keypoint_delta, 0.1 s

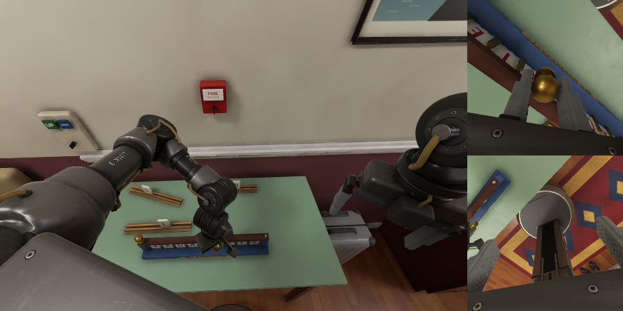R 243 318 142, 0 100 0, 86 0 -50, 110. L -63 683 224, 0 100 0, -85 0 -53, 27. Head 20 45. Camera 812, 0 71 70, 100 0 0

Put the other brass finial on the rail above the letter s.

R500500500500500500500501500 L545488510525501512475501489
